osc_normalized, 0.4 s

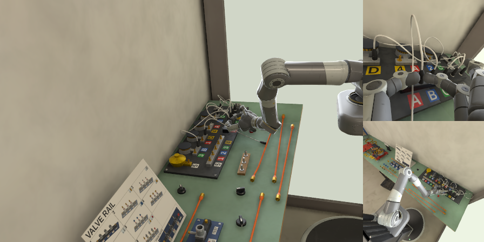R 689 -192 78, 84 -49 -22, -43 -86 28, 5, tips 0 -19 158, 30 95 176, 0 9 161, -30 95 176. Base. Camera 272 1548 1019, 33 -82 -46, -94 -32 -12

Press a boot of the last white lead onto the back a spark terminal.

[-0.003, 0.013, -0.161, -0.006, 0.004, 0.011, 1.00, 0.000, 0.000, -0.001, 0.000, 0.000, 0.000, 0.000, 0.006, 0.006, 0.000, 0.000, 0.000, 0.000, 0.000, 0.000]
